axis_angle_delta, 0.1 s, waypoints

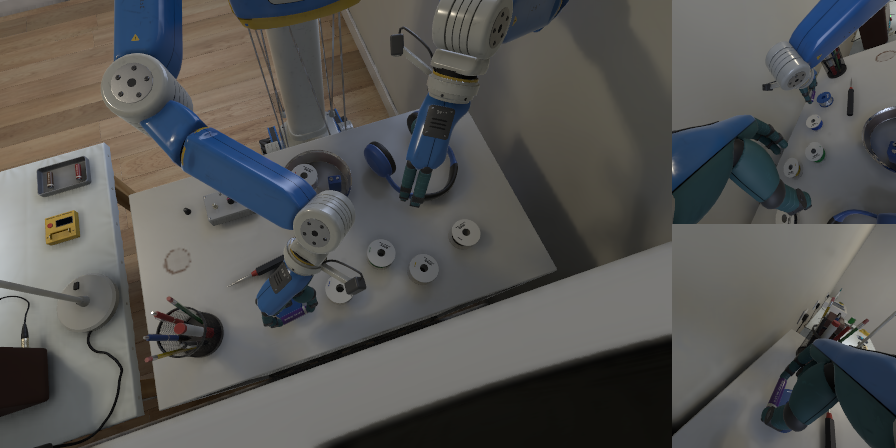R 735 -211 63, 28 3 -96, 13 -99 0, 30, tips 15 15 124, 15 74 125, 7 45 63. L 599 48 191, 0 0 -100, -84 54 0, 69, tips 15 -5 125, 21 -89 125, 4 -89 125. Base. Camera 827 -146 708, -34 9 -94, 31 95 -2

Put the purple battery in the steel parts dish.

right position: -11.6 4.8 2.7; rotation: 0.00 0.02 1.00 20.5; gripper: 1.5; thumb: 0.1 1.4 -0.2; index: 0.1 -1.3 -0.2; middle: 0.0 0.0 0.0
left position: 0.0 -0.1 0.0; rotation: 0.23 -0.13 0.96 0.5; thumb: 0.0 0.0 0.0; index: 0.0 0.0 0.0; middle: 0.0 0.0 0.0
base: 0.0 0.0 0.0
